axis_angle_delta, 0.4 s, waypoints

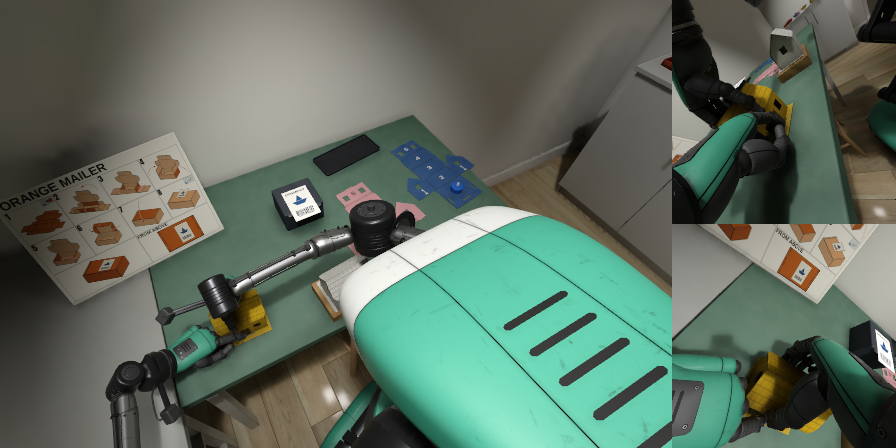R 514 91 62, -14 8 -99, 89 -43 -17, 73, tips 14 1 124, 21 89 126, 4 90 125, -12 91 122, -27 90 109. L 478 164 3, -1 -25 -97, 3 97 -25, 0, tips 32 -78 94, 28 -110 122, 5 -41 64, -10 -38 59, -22 -38 55. Base. Camera 91 170 861, 40 -44 -80, -75 -66 -2

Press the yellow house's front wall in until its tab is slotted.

right position: -0.2 0.0 -0.8; rotation: -0.84 -0.55 0.00 0.7; gripper: 5.9; thumb: 0.1 0.6 0.1; index: 0.0 -0.4 0.0; middle: 0.0 -0.6 0.0; ring: 0.0 -0.2 -0.1; little: 0.0 0.2 -0.1
left position: 0.7 -0.3 -0.1; rotation: 0.31 0.11 0.95 0.7; thumb: 0.0 0.0 0.0; index: -0.4 -0.1 -0.1; middle: 0.0 0.0 0.1; ring: 0.0 0.0 0.0; little: 0.0 0.0 0.0
base: 0.0 0.0 0.0
